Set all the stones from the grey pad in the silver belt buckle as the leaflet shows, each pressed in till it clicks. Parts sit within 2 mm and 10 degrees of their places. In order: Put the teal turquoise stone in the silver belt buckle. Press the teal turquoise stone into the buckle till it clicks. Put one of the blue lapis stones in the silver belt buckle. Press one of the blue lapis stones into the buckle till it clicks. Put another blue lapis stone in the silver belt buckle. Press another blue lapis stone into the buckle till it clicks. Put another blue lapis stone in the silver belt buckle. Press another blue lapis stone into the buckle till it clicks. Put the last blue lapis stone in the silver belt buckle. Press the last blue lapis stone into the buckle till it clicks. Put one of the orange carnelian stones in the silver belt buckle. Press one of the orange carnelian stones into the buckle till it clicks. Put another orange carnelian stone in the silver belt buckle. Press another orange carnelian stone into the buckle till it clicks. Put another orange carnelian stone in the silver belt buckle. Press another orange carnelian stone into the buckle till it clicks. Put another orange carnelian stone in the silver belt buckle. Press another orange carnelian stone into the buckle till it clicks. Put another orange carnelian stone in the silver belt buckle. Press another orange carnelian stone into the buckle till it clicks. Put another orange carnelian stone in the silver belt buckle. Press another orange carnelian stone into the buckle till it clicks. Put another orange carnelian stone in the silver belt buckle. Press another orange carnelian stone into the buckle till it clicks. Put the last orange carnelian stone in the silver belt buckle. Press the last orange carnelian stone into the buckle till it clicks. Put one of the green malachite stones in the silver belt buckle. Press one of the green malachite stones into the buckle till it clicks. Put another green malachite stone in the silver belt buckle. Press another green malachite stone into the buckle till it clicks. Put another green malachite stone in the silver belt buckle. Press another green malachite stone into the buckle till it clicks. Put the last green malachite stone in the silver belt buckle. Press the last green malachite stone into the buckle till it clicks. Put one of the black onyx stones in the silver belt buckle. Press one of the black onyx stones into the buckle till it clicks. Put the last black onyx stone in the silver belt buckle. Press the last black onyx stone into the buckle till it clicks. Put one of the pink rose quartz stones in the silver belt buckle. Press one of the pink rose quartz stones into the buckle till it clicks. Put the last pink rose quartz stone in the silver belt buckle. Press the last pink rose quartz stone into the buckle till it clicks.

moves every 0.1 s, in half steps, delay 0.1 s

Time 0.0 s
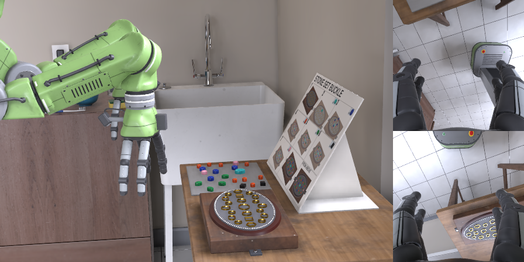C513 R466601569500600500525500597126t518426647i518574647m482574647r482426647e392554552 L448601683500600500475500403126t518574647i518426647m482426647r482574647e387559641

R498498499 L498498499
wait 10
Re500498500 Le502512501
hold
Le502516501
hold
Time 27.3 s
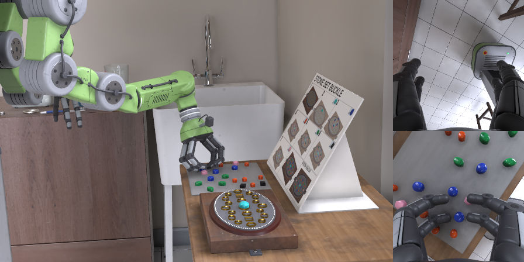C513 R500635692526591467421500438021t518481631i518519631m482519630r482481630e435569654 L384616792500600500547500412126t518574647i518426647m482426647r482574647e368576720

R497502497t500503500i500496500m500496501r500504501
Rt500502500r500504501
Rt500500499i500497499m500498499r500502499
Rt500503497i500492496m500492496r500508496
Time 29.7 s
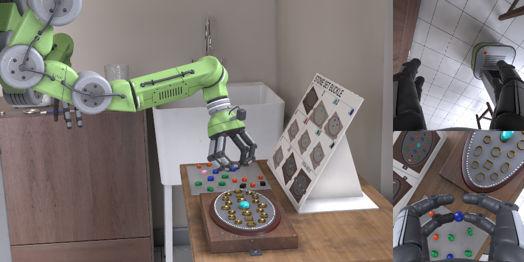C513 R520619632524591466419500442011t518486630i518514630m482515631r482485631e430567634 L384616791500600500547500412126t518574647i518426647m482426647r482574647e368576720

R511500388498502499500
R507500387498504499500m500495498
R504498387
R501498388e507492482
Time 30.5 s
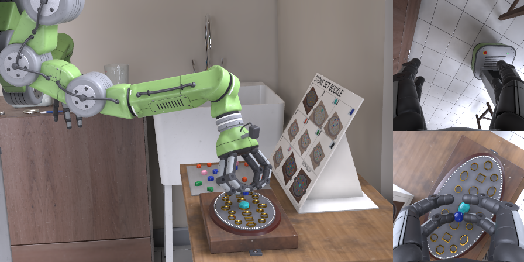C513 R522620587524591466417500444011t518486630i518514630m482515631r482486630e433566626 L384616791500600500547500412126t518574647i518426647m482426647r482574647e368576720

R498512449500502500500r500506498
R499514473
R498508490497502500500
hold
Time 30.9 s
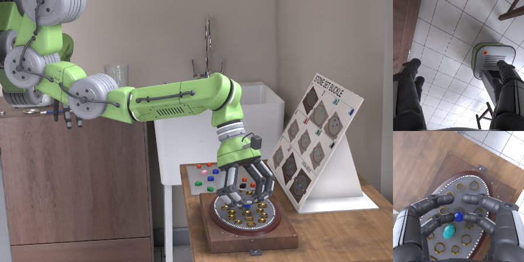C513 R522622577523591465417500445011t518486630i518514630m482515631r482486631e434567624 L384616791500600500547500412126t518574647i518426647m482426647r482574647e368576720

Rm500493497r500506497
hold
R498498499
R498500499
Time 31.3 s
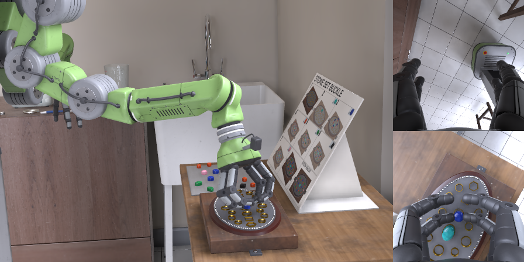C513 R522622577523591464416499445011t518486630i518514630m482514631r482486631e434567624 L384616791500600500547500412126t518574647i518426647m482426647r482574647e368576720

R498508499r500507497
R498516499m500493496
R500516500
R500514500
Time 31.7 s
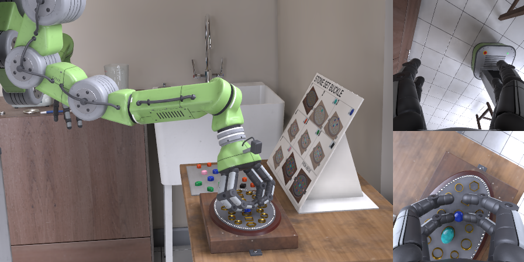C513 R522625577523591464416499445011t518486630i518514630m482514631r482486631e434568624 L384616791500600500547500412126t518574647i518426647m482426647r482574647e368576720

hold
hold
hold
Rt500497500i500503500m500496497r500504497
Rt500492500i500508500m500502498r500498498
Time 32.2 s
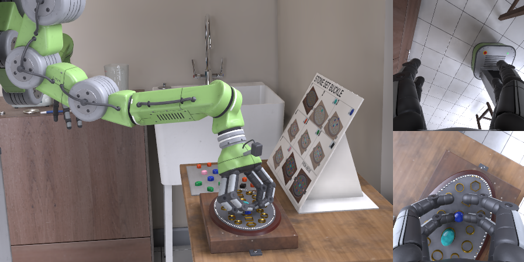C513 R522625577523590464416500445011t518486630i518514631m482514630r482486630e435568624 L384616791500600500547500412126t518574647i518426647m482426647r482574647e368576720

Rt500493500m500503498r500496498
R497502500m500504499r500496499
Rm500504500r500495500
Rm500504501r500496502
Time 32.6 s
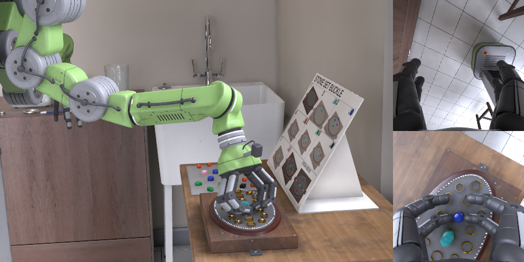C513 R522626577523591464416499445026t518479630i518521631m482518628r482482628e434568624 L384616791500600500547500412126t518574647i518426647m482426647r482574647e368576720

Rm500503502
hold
Rr500499501
R498492499r500499501
R498484499
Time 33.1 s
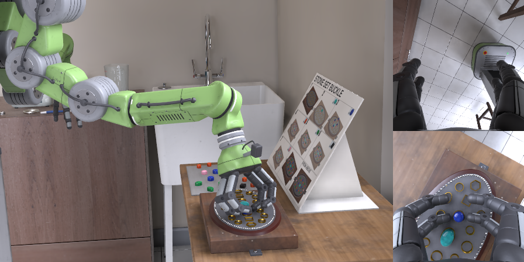C513 R522626577523591464416499445027t518478630i518522631m482521630r482479630e434568624 L384616791500600500547500412126t518574647i518426647m482426647r482574647e368576720

R498478499
R497480500
R497488500
hold
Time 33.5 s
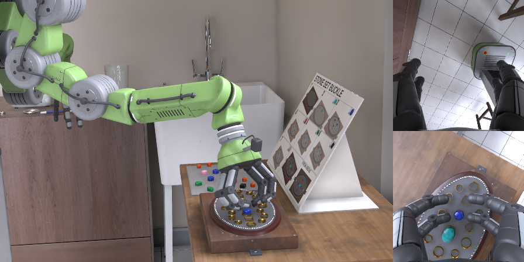C513 R522622577523591464416500445027t518478630i518522631m482521630r482478631e434567624 L384616791500600500547500412126t518574647i518426647m482426647r482574647e368576720

hold
Rt500503500i500497500m500498500r500503500
Rt500505500i500495500m500495500r500505500
Ri500495500r500505500
Rt500503500i500495500m500495500r500505500
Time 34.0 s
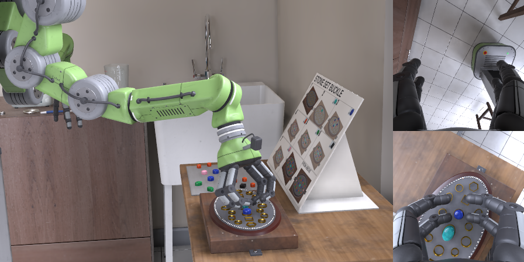C513 R522622577523591464416499445019t518483630i518518631m482518630r482482631e434567624 L384616791500600500547500412126t518574647i518426647m482426647r482574647e368576720

Rt500503500i500495500m500495500r500505500
Ri500495500m500495500r500505500
R498500499t500503500i500495500m500495500r500505500
Rt500503500i500495500m500495500r500505500
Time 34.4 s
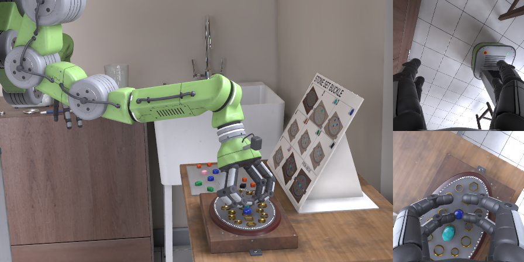C513 R522622577523591464416499445010t518486631i518512631m482512630r482488631e434567624 L384616791500600500547500412126t518574647i518426647m482426647r482574647e368576720

Rt500504500i500495500m500495500r500505500
Rt500504500i500495500m500495500r500505500
Rt500504500i500495500m500495500r500505500
Rt500504500
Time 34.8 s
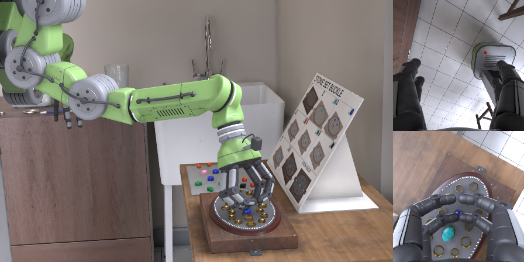C513 R522622577523591464416499445000t518491631i518506631m482507631r482493631e434567624 L384616791500600500547500412126t518574647i518426647m482426647r482574647e368576720

Rt500505500
Rt500500499i500499499m500498499
Rt500502498i500495497m500495497r500506497
hold
R498500499
Ri500496498
hold
R497500500r500504497
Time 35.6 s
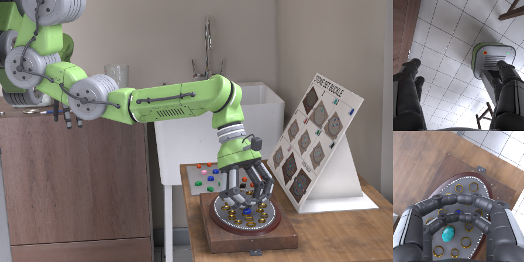C513 R522622577523591464416499445000t518492630i518504630m482506631r482494632e434567624 L384616791500600500547500412126t518574647i518426647m482426647r482574647e368576720

R497502500t500502499i500497498
R500510500m500496498
R503518497
R501526496
R501534493m500496499r500503499
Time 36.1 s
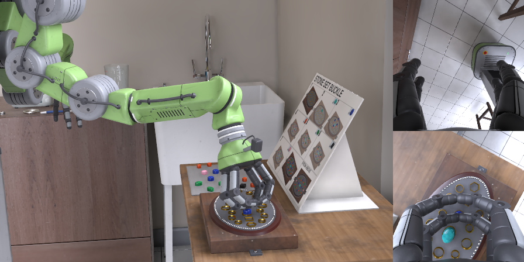C513 R522623577523590464416500445000t518492630i518505630m482507629r482495629e435568624 L384616792500600500547500412126t518574647i518426647m482426647r482574647e368576719

R502534494502500501500t500501499r500503500
hold
Rm500496501
hold
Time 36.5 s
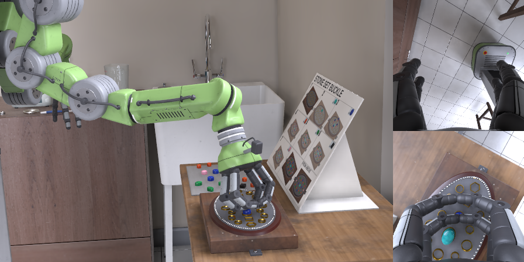C513 R522624577524591465416501445000t518492630i518504630m482508627r482495627e436568623 L383617792500600500547500412126t518574647i518426647m482426647r482574647e368576719

R499526494i500498499r500502502
R500512497t500498500i500503500m500500503r500497503
R501496506t500491500i500511500m500509503r500488503
R502480530497502500500t500487502i500516500m500515503r500483503
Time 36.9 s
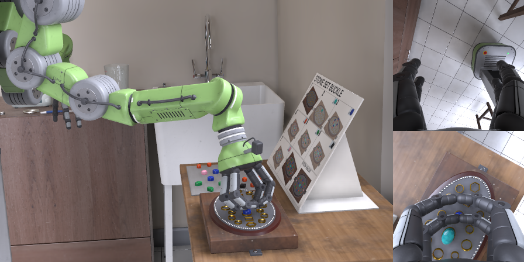C513 R522624577523591465416500445003t518489630i518508630m482509628r482492629e436568624 L384616791500600500547500412126t518574647i518426647m482426647r482574647e368576719

R499470558498504499500t500489501i500514500m500515502r500485502
R496472584498508499500t500495500m500508501r500492501
R493486600500510500500
R495494607500510500500
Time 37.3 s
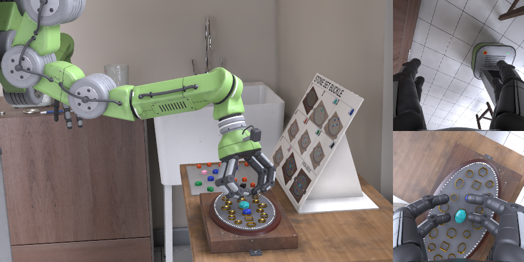C513 R522619592522591463414500449026t518478631i518521630m482522631r482478631e433567628 L384616791500600500547500412126t518574647i518426647m482426647r482574647e368576719

R498500607500510500500m500499500
R500502605500510500500r500501500
R500502605502510501500i500499500
R498500604502510501500
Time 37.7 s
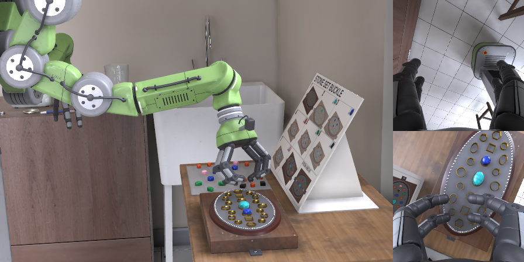C513 R522619615519590461410500455027t518478631i518522630m482522631r482479631e433567632 L384616791500600500547500412126t518574647i518426647m482426647r482574647e368576720

R497500606502510501500
R497498606503510500500
R497498606503510500500
R497500606502510501500
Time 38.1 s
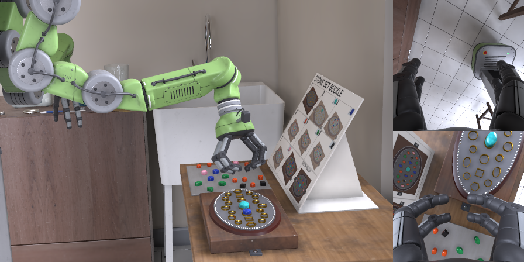C513 R522619637516590460407500462026t518478631i518521630m482521631r482479631e438566638 L384616791500600500547500412126t518574647i518426647m482426647r482574647e368576719

R498500607500508500500e534484541
R498500607500508500500
R497498606503510500500
R497500606503510500500
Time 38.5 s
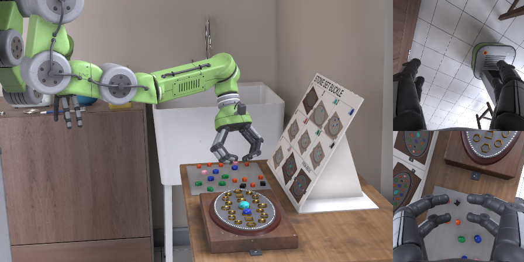C513 R521620659513590459405500469026t518478631i518521630m482521631r482479631e445563648 L384616791500600500547500412126t518574647i518426647m482426647r482574647e368575719

R498502604503510500500
R498510604503510500500
R498518601503510500500
R497530586503508500500
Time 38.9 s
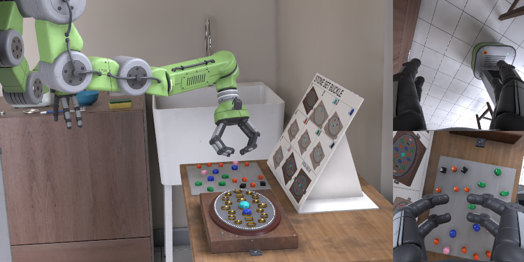C513 R521622681510590458403500476026t518478631i518521630m482521631r482479631e453560660 L384616792500600500547500412126t518574647i518426647m482426647r482574647e368575719

R498540566503508500500
R498542537503508500500
R497536516
R499522502503502500500
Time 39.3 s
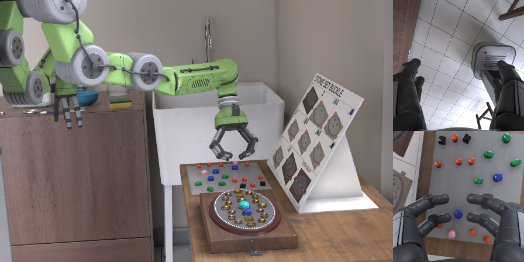C513 R521630691508590458402499481026t518478631i518521630m482521631r482479631e458560667 L384616792500600500547500412126t518574647i518426647m482426647r482574647e368575719

R500508497
hold
hold
R501508498
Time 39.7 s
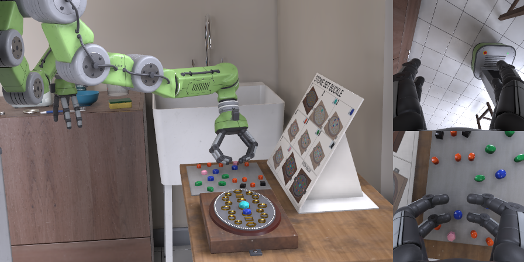C513 R521631691508591458402500481026t518478631i518521630m482521631r482479631e458561667 L384616791500600500547500412126t518574647i518426647m482426647r482574647e368575719

R501518498
R500520497
R498518499
hold
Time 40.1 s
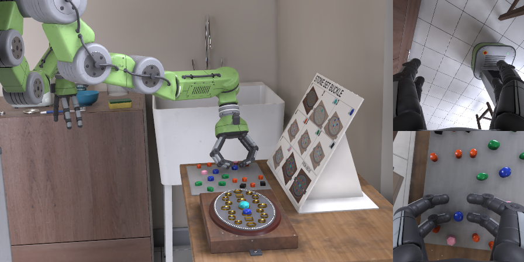C513 R521635691508591458402500481026t518478631i518521630m482521631r482479630e458562668 L384616792500600500547500412126t518574647i518426647m482426647r482574647e368575719

R498502499
hold
hold
Rt500505499i500495500m500495500r500505500
hold
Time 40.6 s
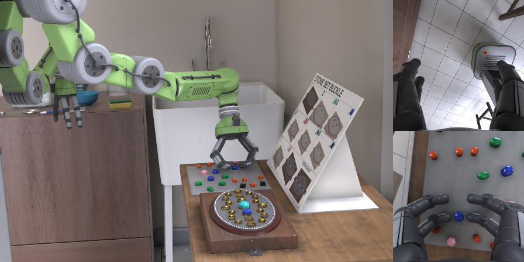C513 R521635691508591459402500481024t518480631i518520630m482520630r482480630e459562668 L384616792500600500547500412126t518574647i518426647m482426647r482574647e368575719

Rt500504500i500495500
Rt500503500i500496500m500496500r500504500
Rm500497501r500503501
Rt500498500i500499500m500500501r500500501
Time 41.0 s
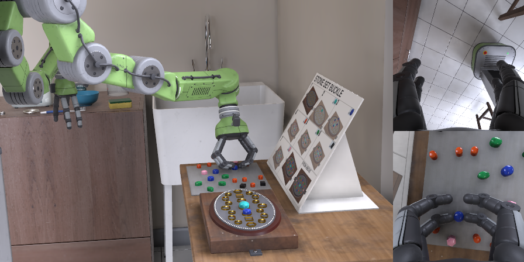C513 R521635691508591459402500481013t518485630i518514630m482516631r482485631e458562668 L384616792500600500547500412126t518574647i518426647m482426647r482574647e368575719

Rt500501499i500496498m500496498r500504498
Rt500504497i500491495m500490495r500510495
Rt500507496i500488493m500487493r500513493
Ri500492496m500489494r500511494
R498496496t500501499i500498499m500490495r500510495
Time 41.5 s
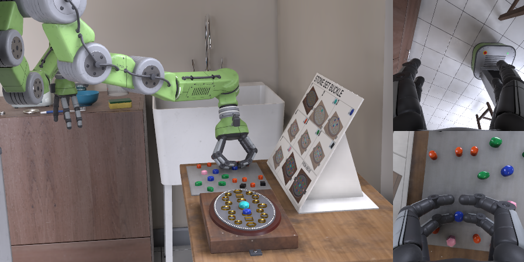C513 R521635691508591459402500481000t518489627i518505625m482515630r482486629e458562668 L384616792500600500547500412126t518574647i518426647m482426647r482574647e368575719

R498486496t500497504i500510506m500499501r500501501
R499468492
R500450482m500499501r500501501
R498444458m500498500
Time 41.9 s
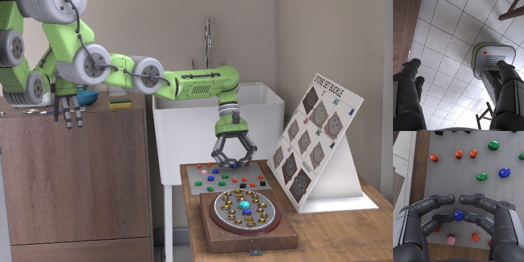C513 R521631690508591459402500481008t518487630i518512630m482515631r482485631e457561666 L384616792500600500547500412126t518574647i518426647m482426647r482574647e368575719

R496444429m500497500r500502500
R494454405
R496468394m500497499r500503499
R497484387
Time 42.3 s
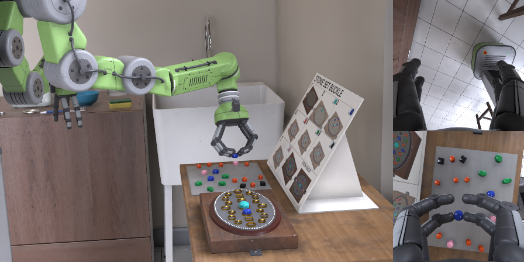C513 R520621675508591459402501481011t518486631i518514630m482515632r482485632e451561655 L384616792500600500547500412126t518574647i518426647m482426647r482574647e368575719

R497494387m500497498e472504446 Le500502500
R497498387r500504498
R497498387m500496498
R495500385
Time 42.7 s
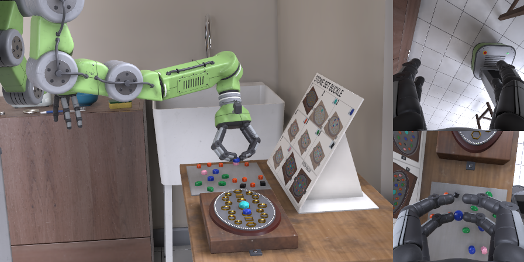C513 R520619653508591459402500481011t518486631i518514630m482515631r482485632e444563644 L384616791500600500547500412126t518574647i518426647m482426647r482574647e368576719

R496500388m500496498r500504498
R496500388r500505497
R496500388m500496497
R496500388
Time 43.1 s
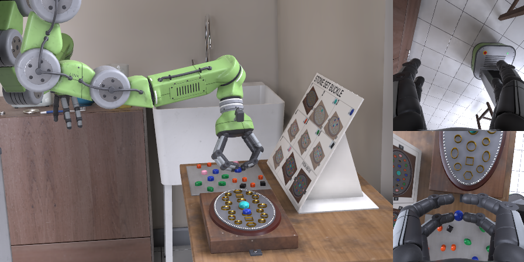C513 R519619630508591459402500481011t518486631i518514630m482515631r482485631e439565636 L384616791500600500547500412126t518574647i518426647m482426647r482574647e368576719

R497498389
R496500397
R496502407m500495498
R497508425r500505497
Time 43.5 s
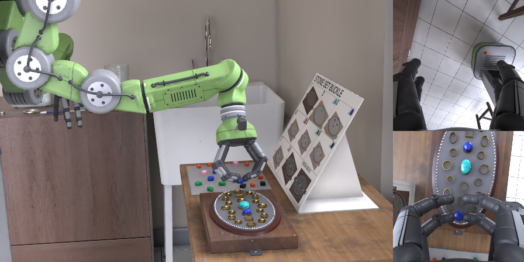C513 R519620608507591459402500481011t518486631i518514630m482515631r482485631e437566631 L384616791500600500547500412126t518574647i518426647m482426647r482574647e368576720

R498512449
R497512472
hold
R500500497m500494498r500505498
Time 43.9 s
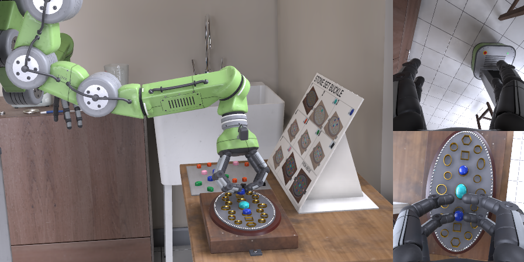C513 R519622598507591459402500481011t518486631i518514630m482515631r482486630e437567629 L384616791500600500547500412126t518574647i518426647m482426647r482574647e368576720

R497500500
Rm500494497
Rr500506498
Rm500494497
